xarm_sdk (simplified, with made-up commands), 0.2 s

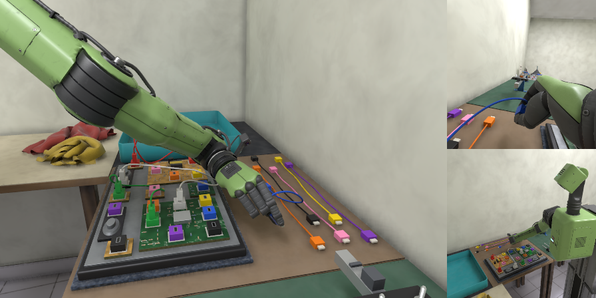R 119 -704 61, -25 -63 -74, -86 -20 46, 6, tips 15 32 124, 15 63 126, 7 45 63, -10 43 56. Base. Camera -369 -682 359, 94 14 -32, 15 -99 -1
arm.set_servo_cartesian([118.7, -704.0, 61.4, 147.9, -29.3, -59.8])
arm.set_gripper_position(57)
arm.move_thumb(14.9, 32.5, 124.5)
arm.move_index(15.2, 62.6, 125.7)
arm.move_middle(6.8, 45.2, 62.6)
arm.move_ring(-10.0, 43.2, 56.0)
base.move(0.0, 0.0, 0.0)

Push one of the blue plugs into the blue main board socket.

arm.set_servo_cartesian([119.4, -704.5, 60.4, 145.8, -17.8, -53.7])
arm.set_gripper_position(0)
arm.move_thumb(16.0, 42.6, 121.5)
arm.move_index(16.2, 53.2, 123.5)
arm.move_middle(6.7, 45.3, 62.6)
arm.move_ring(-9.9, 42.4, 55.8)
base.move(0.1, 0.0, 0.0)
